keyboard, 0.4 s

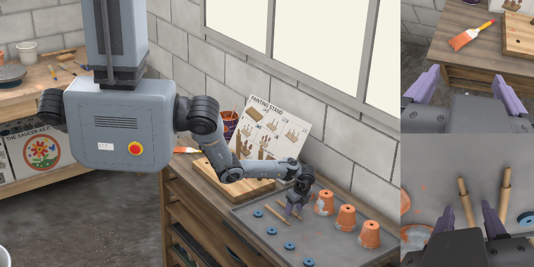R 376 1418 1912, -14 97 22, -85 0 -53, 50. L -281 1280 2318, 64 65 41, 54 1 -84, 94. Base. Camera 2300, 0 48 88, 100 1 0

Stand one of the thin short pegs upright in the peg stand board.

R> f8
